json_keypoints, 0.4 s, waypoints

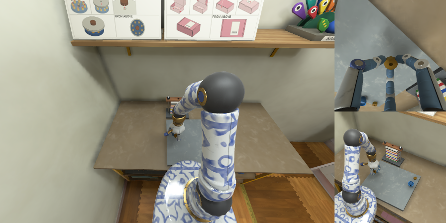R 399 95 95, 0 0 -100, 98 19 0, 24, tips 0 -20 146, 19 10 146, -16 9 146. Base. Camera 18 152 776, 66 1 -75, 1 -100 0
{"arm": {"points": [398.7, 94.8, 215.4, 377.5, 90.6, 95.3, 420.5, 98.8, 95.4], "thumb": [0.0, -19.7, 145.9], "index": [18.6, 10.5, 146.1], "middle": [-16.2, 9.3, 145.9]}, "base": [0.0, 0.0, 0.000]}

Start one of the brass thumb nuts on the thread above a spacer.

{"arm": {"points": [444.1, 80.0, 257.6, 432.5, 71.3, 137.6, 455.9, 88.6, 137.6], "thumb": [0.0, -12.7, 143.3], "index": [8.7, 4.8, 141.8], "middle": [-7.5, 4.1, 141.5]}, "base": [0.0, -0.1, 0.000]}
